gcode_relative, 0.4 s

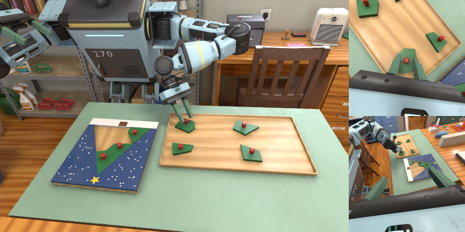R 412 -129 343, 15 85 -51, 99 -10 13, 110. L 432 373 43, 46 43 -78, 69 -73 0, 32. Base. Camera 1134 441 593, -78 -13 -61, -13 99 -4

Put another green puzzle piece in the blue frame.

T2 G91 G1 X2.1 Y1.9 Z-10.1
